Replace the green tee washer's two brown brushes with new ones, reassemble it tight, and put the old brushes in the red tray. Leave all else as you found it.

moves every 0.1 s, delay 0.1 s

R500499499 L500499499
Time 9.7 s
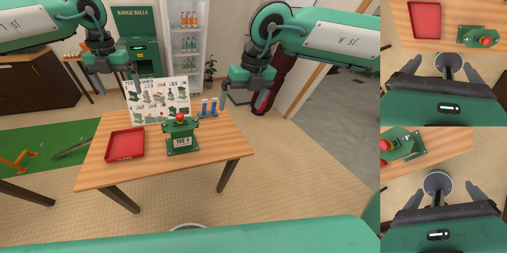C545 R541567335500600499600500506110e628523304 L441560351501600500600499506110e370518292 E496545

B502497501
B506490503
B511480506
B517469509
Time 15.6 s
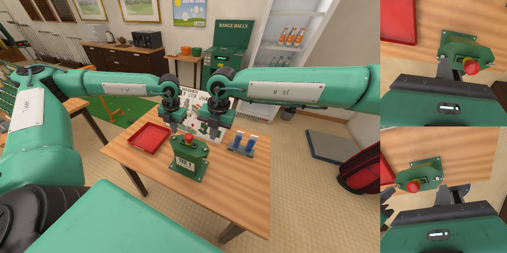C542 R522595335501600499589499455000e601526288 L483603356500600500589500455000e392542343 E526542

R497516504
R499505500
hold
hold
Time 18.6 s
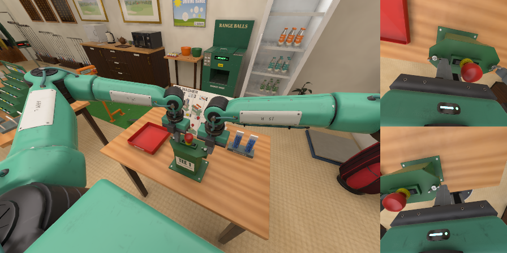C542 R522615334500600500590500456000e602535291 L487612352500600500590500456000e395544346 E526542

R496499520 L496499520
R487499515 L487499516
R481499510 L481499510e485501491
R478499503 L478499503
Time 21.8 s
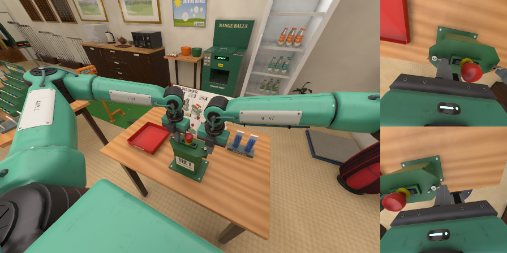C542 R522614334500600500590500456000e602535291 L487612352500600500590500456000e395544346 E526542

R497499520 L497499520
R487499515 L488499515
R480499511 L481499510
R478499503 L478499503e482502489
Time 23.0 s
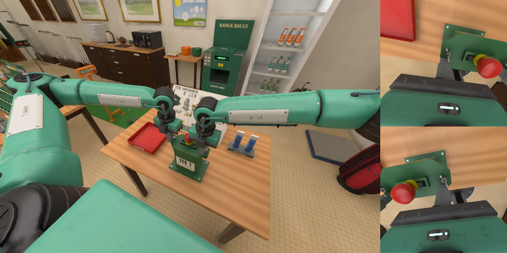C542 R515614331500600500590500456000e596534294 L480612350500600500590500456000e387546340 E526542

R522499502 L522499502e521493513
R517499512 L517499512
R512499519 L511499519
R504499521 L504499521
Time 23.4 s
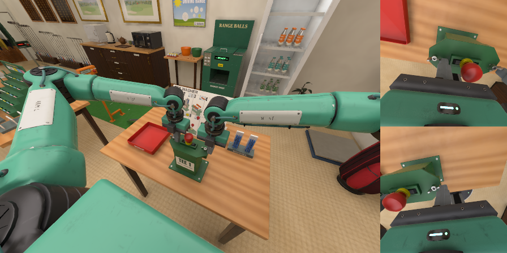C542 R522614334500600500590500456000e602535291 L487612352500600500590500456000e395544346 E526542

R496499519 L496499519
R483499514 L484499514
R475499508 L475499509
R480499503 L480499504
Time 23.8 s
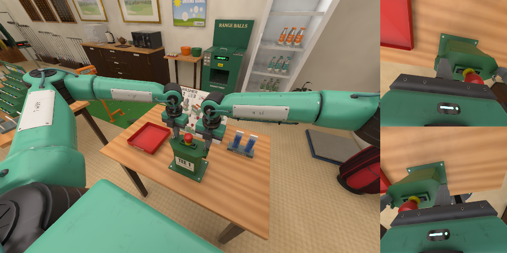C542 R519614341500600499590500456000e597536293 L483612360500600500590500456000e393545345 E526542

L492499500
R507496500 L507496499
R514494500 L515494500
R511495500 L511495500
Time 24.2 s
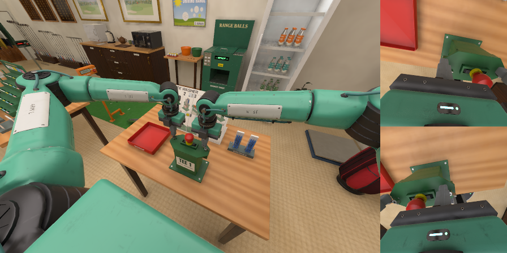C542 R518614342500600500590500456000e595537295 L482612361500600500590500456000e391546343 E526542

R504497499
L499499499
R499499499
hold
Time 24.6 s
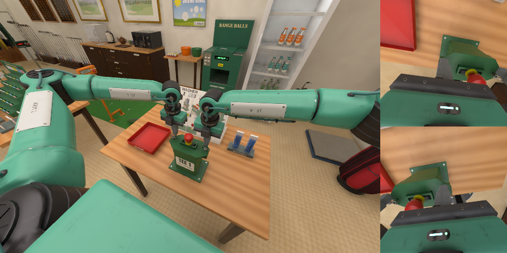C542 R519613342500600500590500456000e597536294 L483611361500600500590500456000e393545344 E526542

hold
hold
R501500498 L501499498
hold
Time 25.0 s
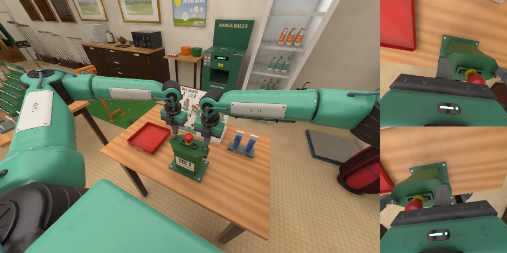C542 R519613342500600500590500456000e596536294 L483611361500600500590500456000e393545344 E526542

hold
R501499499
hold
R501499499500500500540 L500498499500500500540
R500499499500500500540 L500498499500500500540
R500499498500500500540 L500499499500500500540
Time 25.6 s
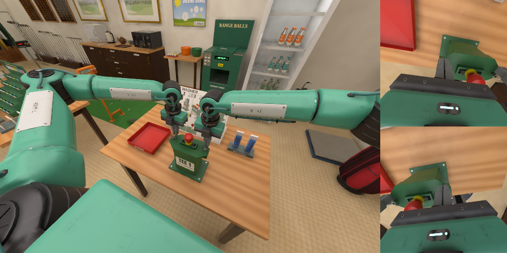C542 R519613342500600500590500456012e597536294 L484611361500600500590500456012e393545344 E526542

R500499498501500500523 L501499499500500500523
hold
R501499499500500500500 L501499498
R500500495500505500500 L500500494501504500500e501497500
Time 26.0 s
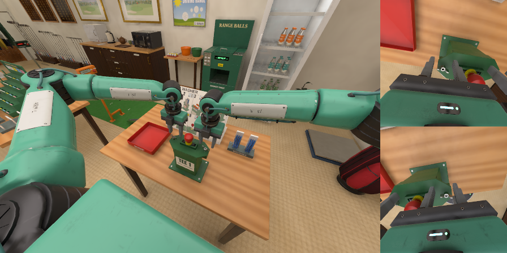C542 R519613342500600500590500456046e597536294 L484611361500600500590500456046e393545344 E526542

R499501489500515500500 L499501488501512500500
R499501485500519500500 L498501485500516500500
R497500485500516500500 L497500485500514500500
R497500489500510500500 L497499489500509500500
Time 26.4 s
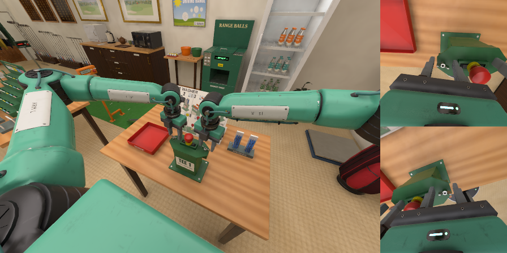C542 R519614338500600500580500439046e597535293 L483612357500600500581500442046e392545344 E526542

R498499493 L498499493
R499499496 L499499497
hold
hold
hold
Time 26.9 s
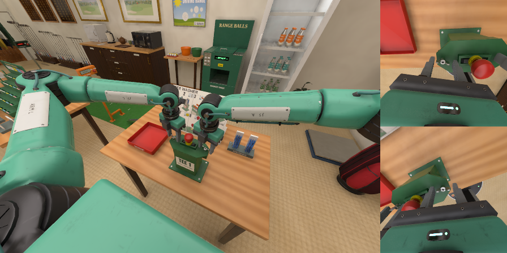C542 R518614336500600500576499435046e597534293 L482612355500600500578500438046e391545343 E526542

hold
R500499498 L500499498
R499499498 L499499498
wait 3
R501499499500500500460 L501499499500500500460
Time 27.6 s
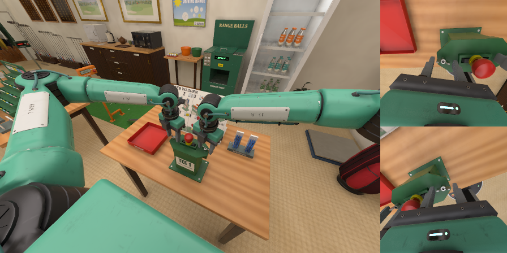C542 R517614336500600500576499435046e597534293 L482612355500600500578500438046e391545343 E526542

R501499499500500500460 L501499499500500500460
R501499498500500500466 L500499499500500500462
hold
R501499498500497500500 L501499498500497500500
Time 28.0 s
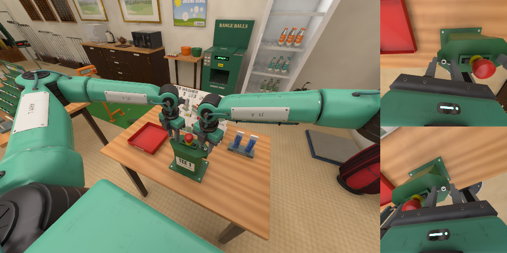C542 R517614336500600500576500435033e597534293 L482612355500600500578500438033e391545343 E526542

R501498498500484500500e500501500 L501498498500484500500
R501498498500471500500 L501498498500471500500
R501498498500466500500 L501498498500466500500e501496500
R501496498500469500500 L501496498500469500500
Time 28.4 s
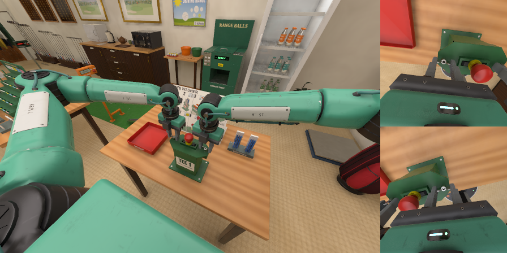C542 R517614336500600500588500452033e597535293 L482612355500600500590500456033e391545342 E526542

R501489498500481500500 L501488498500481500500
R502482498 L501481500
R507476495500501500500 L501476507500501500500
R514477491501504500500 L502477516500504500500
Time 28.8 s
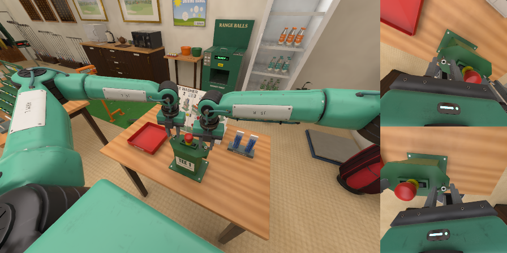C542 R518610336500600500598500480033e598535292 L482608355500600500599500484033e391543342 E526542

R528486486500508500500 L504486531500506501500
R540498481500511500500e534494479 L506495545501508501500
R545510479500514501500e538499476 L507500552501510500500
R543519479500515500500e535505478 L507502553501511500500e521499512
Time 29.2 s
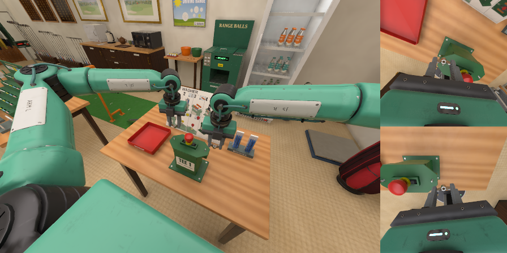C542 R528604331500600500595500470033e608531286 L483602367500600499597500476033e394541344 E526542

R535531482499511500500e528514485 L506507552501511500500e523501513
R526541487 L505515550501512500500e524505514
R516549492500501500500 L504528543501509500500e524510514
R508552496 L503539533501506500500
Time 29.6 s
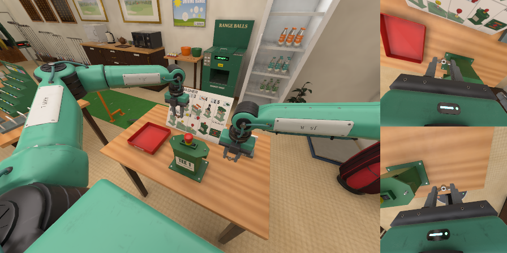C542 R542617324500600500590500456033e620535279 L485605389500600499592500461033e402542349 E526542

R503552498 L502548520
R501552499 L501552509
R500552499 L501554502
R500549499e493529509 L501554498
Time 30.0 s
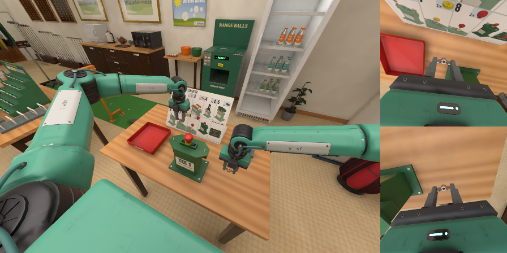C542 R544639323500600500590500456033e620548281 L486624399500600499590500456033e408549353 E526542

R501540499 L501555498
R501529499 L500552498
R500520499 L499542498
R500514499 L500531498
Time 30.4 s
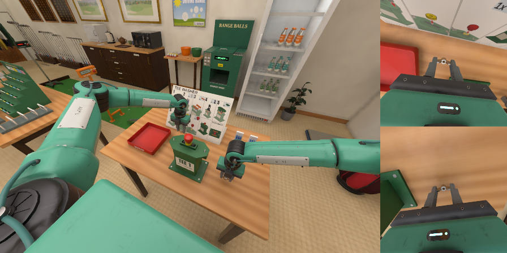C542 R544657323500600500590500456033e618559284 L487648399500600499590500456033e412560355 E526542

L501520498
R501501498 L501514498e507504502
Le506501502
L500501499
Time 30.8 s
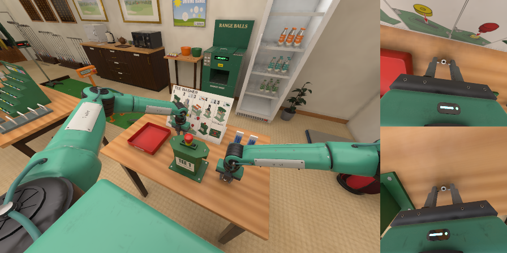C542 R544661323500600500590501456033e618561285 L487658399500600500590500456033e414564356 E526542

L500500499
hold
R500501499500500500540 L500500499500500500513
R500501499500500500540
R500500499500500500540
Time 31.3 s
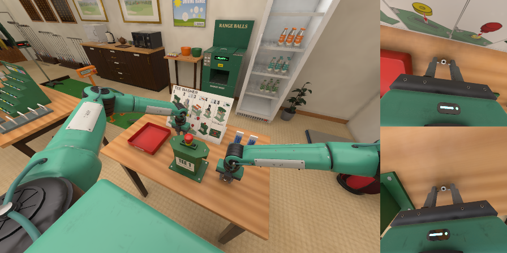C542 R544661323500600500590501456045e618561285 L487659399500600500590500456033e415564356 E526542

R500498498500500500527
R500498498
hold
R501496499 L500496499
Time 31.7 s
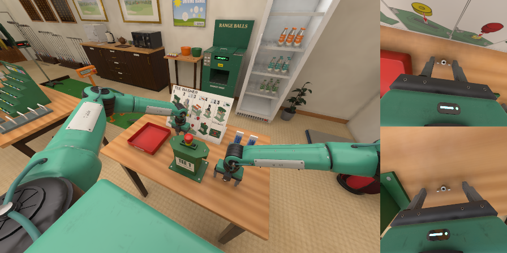C542 R544661323500600500590500456094e618561285 L487659399500600500590500456046e414564356 E526542

R501483499 L500484499
R500467499 L500469499
R500452498 L500455499
R500445498 L498450498500499500500
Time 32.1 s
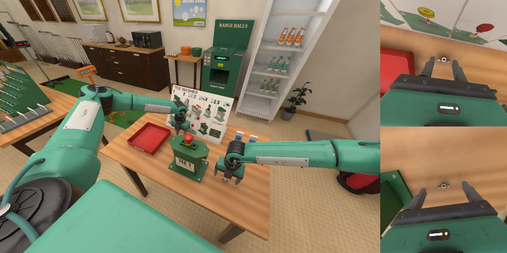C542 R544654323500600500590501456094e619557283 L486653399500600500590500456046e413562355 E526542

R500441498e503465492 L494450497500493500500
R500441498e503465491 L489454497500484501500e487481492
R500441498e502467490 L484461497500472501500e487482492
R499442499 L482467496500462500500e484485491
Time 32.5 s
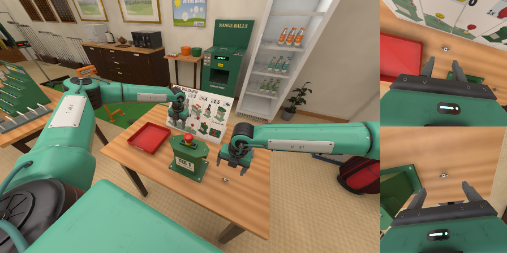C542 R544630323500600501590500456094e621542280 L484632399500600500594500466046e407553352 E526542

R494443501 L479471495500457500500
R486445505 L477472495500456500500
R473454511 L475472495500456500500
R463465516 L476473495500456500500
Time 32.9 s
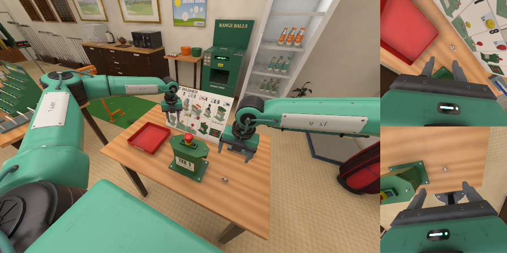C542 R542606324500600501590501456094e620530277 L475620398500600500597500523046e398548348 E526542

R454478520e457491525 L476473495500456500500e482492489
R451489523e452496528 L477474495500458501500e485491488
R449496523e449502528 L481477495500465501500
R449499523e450506525 L486483496500473500500
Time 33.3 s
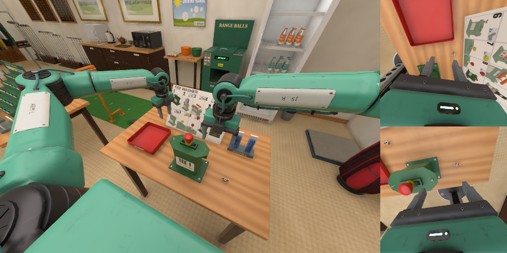C542 R524596333500600500590500456094e604525286 L465609396500600500565500576046e390545342 E526542

R451501522e450508522 L493490497500485500500
R457504520e454511519
R471514513e468513514
R485525507
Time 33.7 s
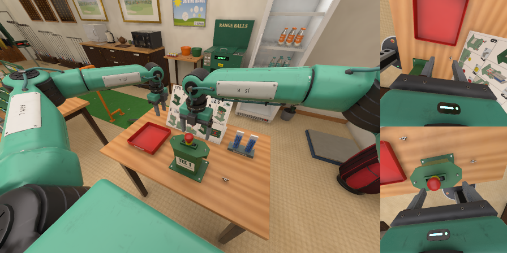C542 R504597343500600500590500456094e584527296 L461605395500600500544500590046e387544340 E526542

R496534502
R500537500
R501532499
R500524499500500500500
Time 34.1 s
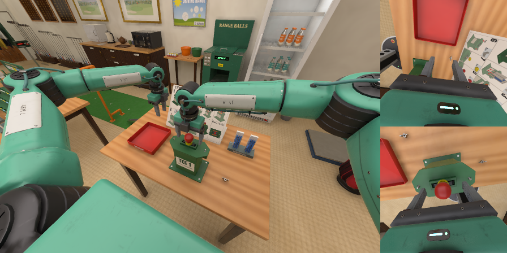C542 R500610345500600500590500456094e579535299 L461605395500600500544500590046e387544340 E526542

R500512498
R501504498
hold
hold
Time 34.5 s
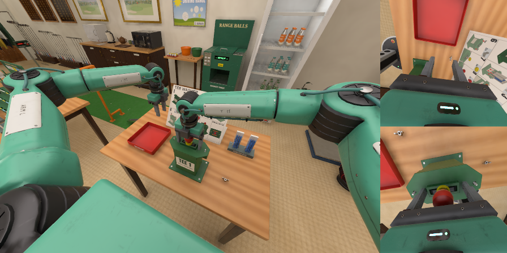C542 R500616345500600500590500456094e579538300 L461605395500600500544500590046e387544340 E526542

R500498499500500500460
R500499499500500500460
R500499499500500500460
R501499498500500500490
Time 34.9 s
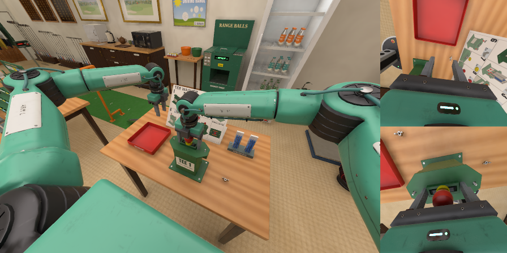C542 R500616345500600500590500456080e579538300 L461605395500600500544500590046e387544340 E526542

R501499498500500500490
R501499498500500500490
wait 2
R500489499 L500498499500500500488
R500477499
R500461499
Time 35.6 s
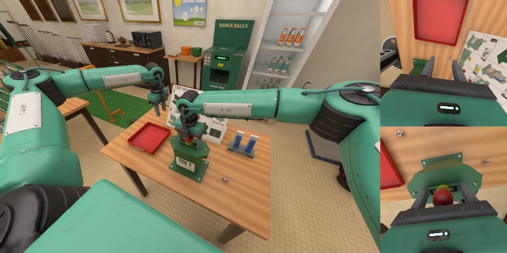C542 R500614345500600500590500456080e579538300 L461605395500600500544500590035e387544339 E526542

R500450498e499476493
R500442498e498471491
R500440498
R500440498
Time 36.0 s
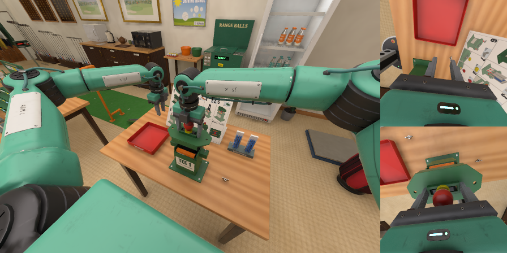C542 R500594345500600500590500456080e579528297 L461605395500600500544500590034e387544339 E526542

R501441498 L501499498
R502445497
R505452495
R514467488
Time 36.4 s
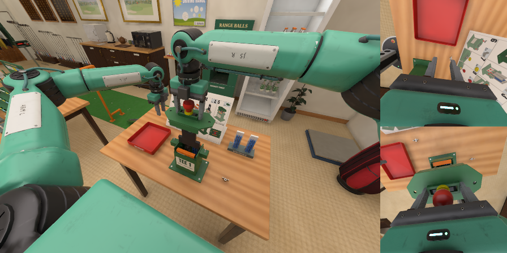C542 R500571345500600500590500456080e578518293 L461605395500600500544500590034e387544339 E526542

R526483480e527489487 L502499497
R539494472e541493483 L513499487
R546497467e548496480 L525500475
R548499465e550499477 L534500465
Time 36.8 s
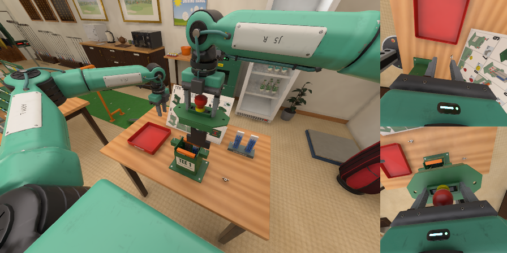C542 R512565336500600500590500456080e589512287 L465605392500600500544500590034e388544340 E526542

R547499465500500500500e548500475 L539500461
R547499465e547502472 L541501459
R547499466e546504469 L541502458
R547500466e544506467 L541502458
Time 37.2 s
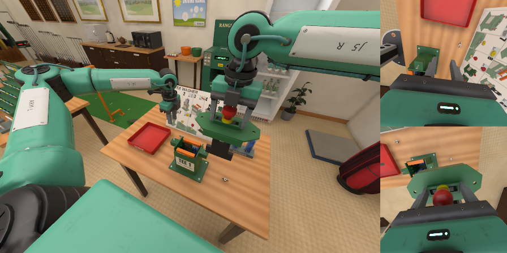C542 R531565322500600500590500456080e609512276 L480606377500600500544500590034e393542343 E526542

R547500465e543507464 L542501458
R547499465e542508462 L540501459
R545499466e538510461 L536503462
R538499472e532510465 L527507472
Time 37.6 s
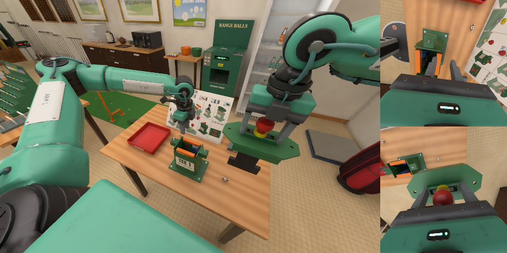C542 R550566309500600500590500456080e627515261 L497607360500600500544500590034e404538349 E526542

R528499478e522508473 L517510483
R515498488 L507506492
L501502497
hold
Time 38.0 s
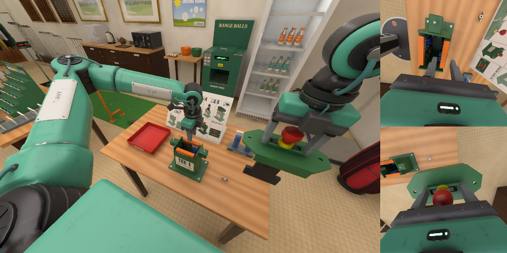C542 R560566301500600500590500456080e636517249 L503610354500600500544500590034e412538353 E526542

hold
hold
L500499498
hold
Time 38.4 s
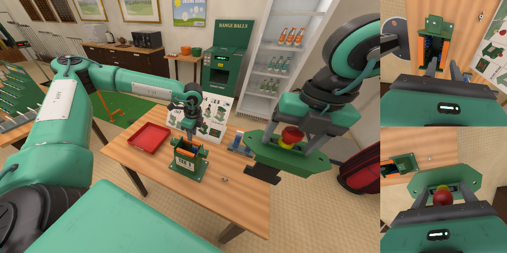C542 R560566301500600500590500456080e637517249 L503610354500600500544500590034e412538352 E526542

hold
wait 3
L499499499
hold
hold
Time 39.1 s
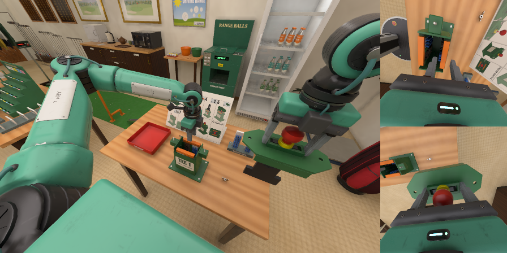C542 R560566301500600500590500456080e636517249 L503610354500600500544500590034e412538352 E526542

L500499499
hold
L500505499
L500515500
L500521500
L500522500
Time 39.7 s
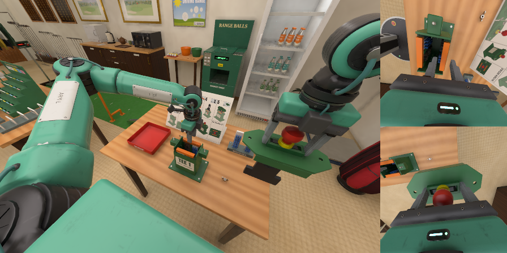C542 R560566301500600500590500456080e637517249 L503614354500600500544500590034e412539353 E526542

L500516499
L500507498
hold
hold
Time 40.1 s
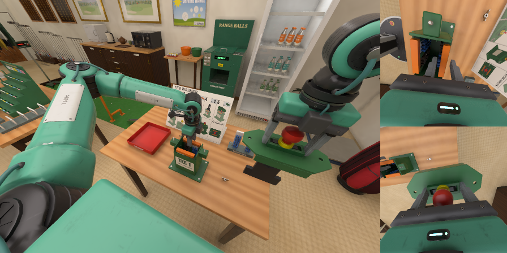C542 R560566301500600500590500456080e637517249 L503620354500600500544500590034e413543354 E526542

L500499499
hold
L500499499500500500466
hold
hold
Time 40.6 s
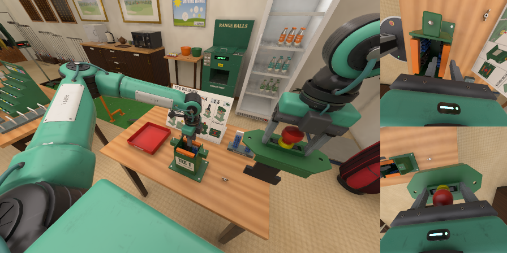C542 R560566301500600500590500456080e637517249 L503620354500600500544500590024e413543354 E526542

L500499499
L500493499
L500482499
L502474503e502488498
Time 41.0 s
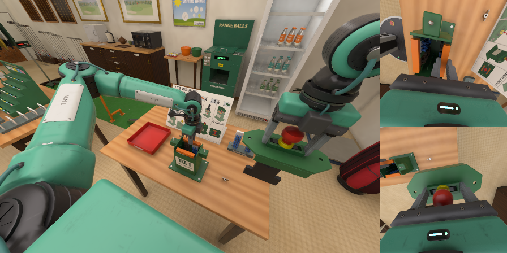C542 R560566301500600500590500456080e637517249 L503618354500600500544500590015e413542354 E526542

L505475510e506487499
L511483522
L518494535
L521507542
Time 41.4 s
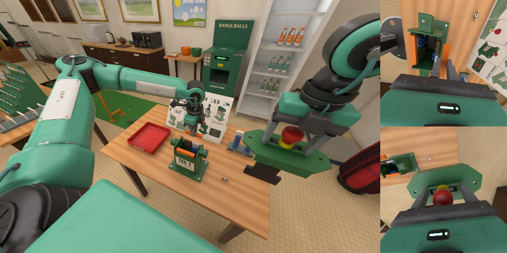C542 R560566301500600500590500456080e637517249 L506610361500600499544501590015e414538354 E526542

L521519543
L516531535
L511541525e524520509
L507549514e519520507
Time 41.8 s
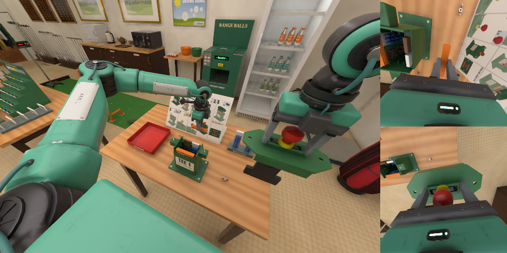C542 R560566301500600500590500456080e636517249 L514619377500600499544501590015e425543357 E526542

L503552506e515525506
L501554501e512529505
L500554499e512529504
L499548498e512525503
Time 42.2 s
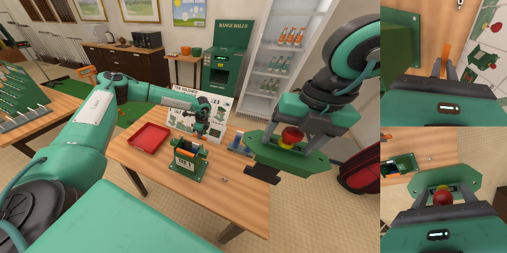C542 R560566301500600500590500456080e636518249 L516642380500600499544501590015e431553359 E526542

L499538498
L499527498
L500518498
L500511499
